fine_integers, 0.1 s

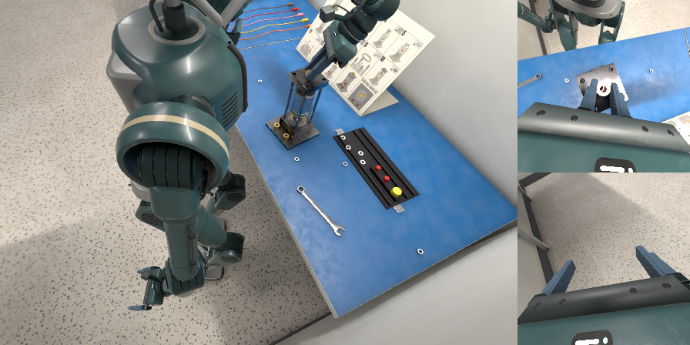R -183 -311 478, -82 -1 -57, -1 100 0, 110. L 327 126 1122, -49 -1 -87, 0 100 -1, 23. Base. Camera 165 -491 1568, 6 55 -84, 100 2 9
-18294,-31092,47785,122,-21825,83,11000,32681,12572,112229,31,-26250,91,2290,0,0,0

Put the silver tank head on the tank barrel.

-18297,-31079,47780,119,-21824,80,11000,32682,12571,111829,29,-26244,80,1166,-1,-2,0
